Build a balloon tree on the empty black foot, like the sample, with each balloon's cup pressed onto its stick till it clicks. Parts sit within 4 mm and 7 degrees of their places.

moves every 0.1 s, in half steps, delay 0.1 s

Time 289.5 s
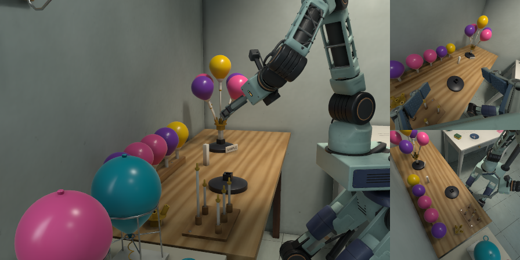C512 R532541522474545585580460545138e594465524

hold
B499503500
B497509500
B495517500
B494524500
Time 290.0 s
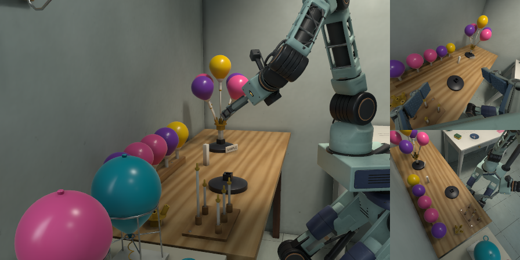C512 R534541518474545585580460545138e596465521

B493528500
B492530500
B492527500
B494521499
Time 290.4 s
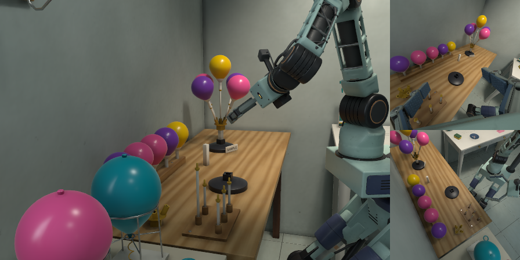C512 R537541506474545585580460545138e599465509

B496513499
hold
hold
hold
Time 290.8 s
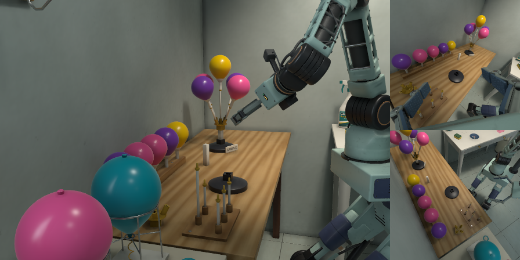C512 R538541502474545585580460545138e600465505

hold
hold
R500502500
R500512500e500512500
R500528500e500530500
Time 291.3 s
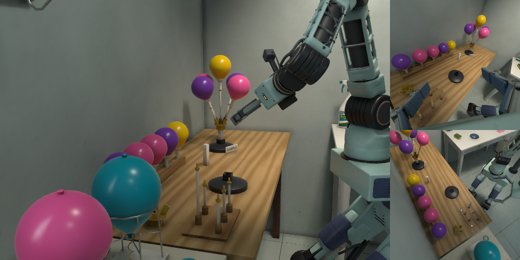C512 R538541503474545585580460545138e600465505

R500540500e500542500
R500542500e500544500
R500536500e501538501
R500522500e501524501
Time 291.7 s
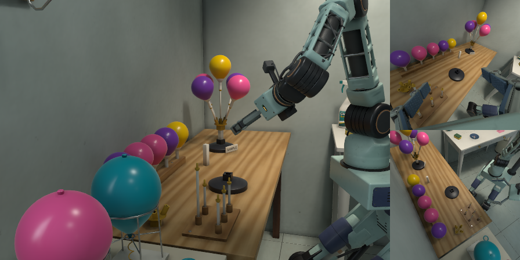C512 R538549503474545585580460545138e600473505

R500506500
hold
hold
hold
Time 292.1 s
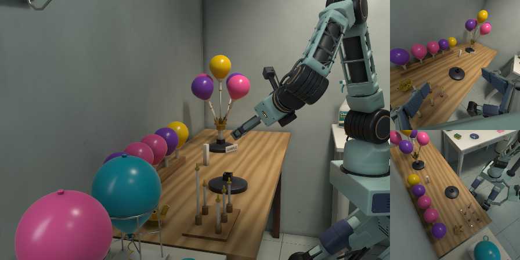C512 R538551503474545585580460545138e600476506

R484506530495510510460
R466510561489522518460
R461512573488526522460
R461512570486526523460
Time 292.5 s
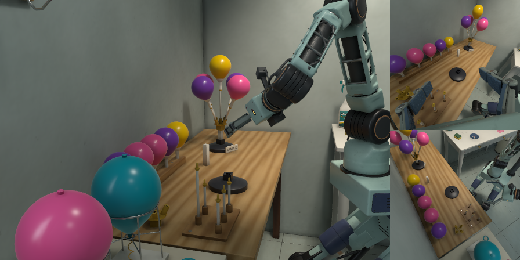C512 R533553513480548586589472536116e599476508

R464510568486524523460
R463510569488524522460
R464512565489524524460
R464512565487526525469
